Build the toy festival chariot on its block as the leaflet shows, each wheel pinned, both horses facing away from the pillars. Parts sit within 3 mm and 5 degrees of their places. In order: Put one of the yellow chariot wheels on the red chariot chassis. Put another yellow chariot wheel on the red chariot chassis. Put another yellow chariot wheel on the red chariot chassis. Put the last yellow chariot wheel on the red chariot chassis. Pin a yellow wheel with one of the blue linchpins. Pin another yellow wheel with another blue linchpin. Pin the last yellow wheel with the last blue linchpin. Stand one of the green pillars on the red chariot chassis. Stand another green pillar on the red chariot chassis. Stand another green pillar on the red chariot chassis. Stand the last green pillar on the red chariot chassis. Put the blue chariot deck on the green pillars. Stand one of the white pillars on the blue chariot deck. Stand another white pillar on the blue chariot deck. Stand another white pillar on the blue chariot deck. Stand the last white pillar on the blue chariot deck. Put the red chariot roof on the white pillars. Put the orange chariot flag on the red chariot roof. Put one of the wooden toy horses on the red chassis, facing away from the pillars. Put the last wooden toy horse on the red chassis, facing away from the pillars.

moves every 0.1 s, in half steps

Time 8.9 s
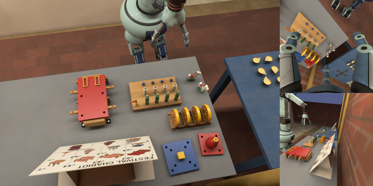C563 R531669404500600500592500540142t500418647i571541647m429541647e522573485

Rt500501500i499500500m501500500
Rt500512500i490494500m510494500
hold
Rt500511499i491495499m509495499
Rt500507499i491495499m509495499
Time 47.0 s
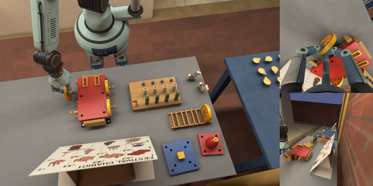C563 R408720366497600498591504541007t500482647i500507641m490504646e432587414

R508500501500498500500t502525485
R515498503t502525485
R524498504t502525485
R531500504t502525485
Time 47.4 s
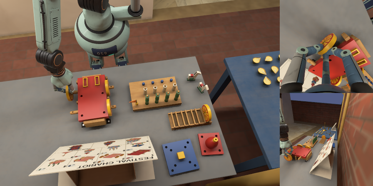C563 R411720366497600498591504542008t500482646i500507641m490504646e433586415

R534500504t502525485m514484489
R535500506t502525485
R529500505t502525485
R520500503t502525485
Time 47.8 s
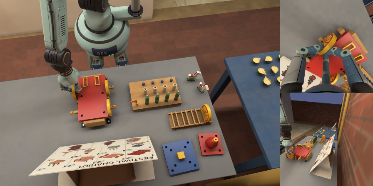C563 R419720367496600498591504542008t500482646i500507641m490504646e436585416

R510500503t502525485
Rt502525485
Rt502525485
Rt502525485
Rt501520489i491491492m512490492
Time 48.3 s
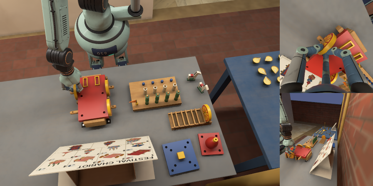C563 R420720367496600498591504542008t500482646i500507641m490504646e437585416

R500500500500506500500t500507497i497496498m504496498
R500500500500514500500t500499500i501500500m499500500
R500500500500522500500t500497500i503501500m497501500
R500500500499526498500t500496500i504502500m496502500
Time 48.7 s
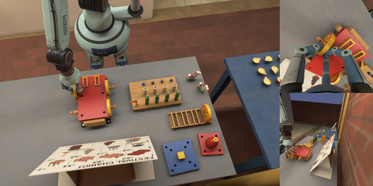C563 R420720367496600498595504531013t500479647i502508641m488506646e437585416

R500500500499528498500t500494499i512503503m491506499
R500500500498528501500i514503504m490507499
R500500500498518501500t500499500i513502504m494505500
Rt500502500i509501503m498502501
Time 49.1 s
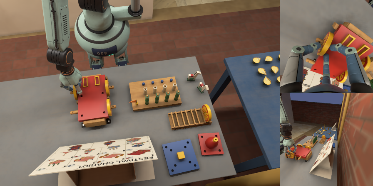C563 R420720367496600497599504515029t500475646i515511645m479512646e437585416

R500500500
Ri503500501
R500496500t500499500i503501500m499500500
R500480500i503501500
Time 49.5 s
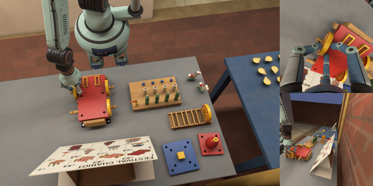C563 R420719367496600497599504515031t500476646i520511646m479512647e437585417

R502458499
R504430499
R514416499
R542432495499500498500
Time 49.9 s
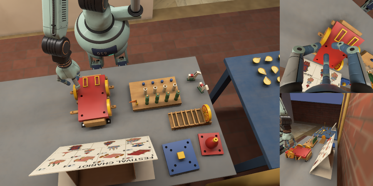C563 R422703367496600497599504515033t500475646i521512646m479512647e440579427

R571460488
R598484483496500498500
R615502482495498496500
R623508483495498496500
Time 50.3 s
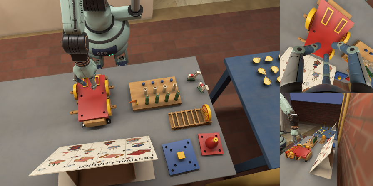C563 R445701364497600494599504515033t500475646i521512646m479512647e445578431

R625510482495500496500
R624510480495500496500
R622510481495500496500
R623510483494500495500
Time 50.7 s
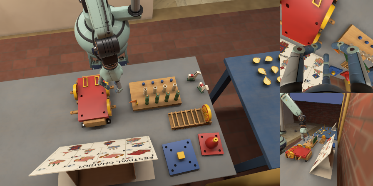C563 R469702360498600490599504515033t500475646i521512646m479512647e451580427

R625510482494500495500
R624510480493500498500
R624510480493500498500
R625510482494498495500
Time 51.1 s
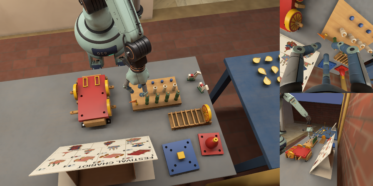C563 R499704356499599485599503515033t500475646i521512646m479512647e462584421

R625510482494498495500
R627510481494500495500
R624510480495500496500
R624510480495500496500
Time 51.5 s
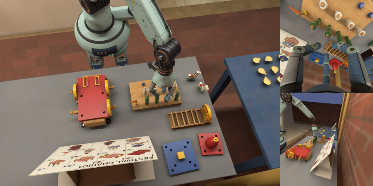C563 R527706352501598481599502515033t500475646i521512646m479512647e475592415

R624510480492500496500
R627510481492498496500
R627510481495498496500
R625510479495500496500
